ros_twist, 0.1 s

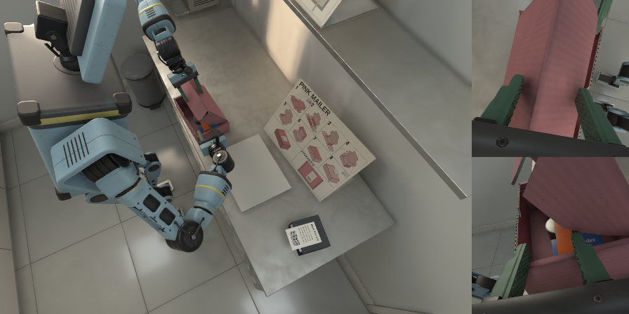R 379 -84 91, 1 95 -32, 100 0 1, 48. L 391 43 189, 17 -42 -89, -99 -9 -15, 61. Base. Camera 235 -677 1071, 19 39 -90, 90 -44 0

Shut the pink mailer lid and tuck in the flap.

right_twist: {linear: {x: 0.000, y: 0.000, z: 0.000}, angular: {x: 0.00, y: 0.00, z: 0.00}}
right_gripper: {position: 0.048}
left_twist: {linear: {x: 0.000, y: 0.000, z: 0.000}, angular: {x: 0.00, y: 0.00, z: 0.00}}
left_gripper: {position: 0.060}
cmd_vel: {linear: {x: 0.000, y: 0.000}, angular: {z: 0.00}}
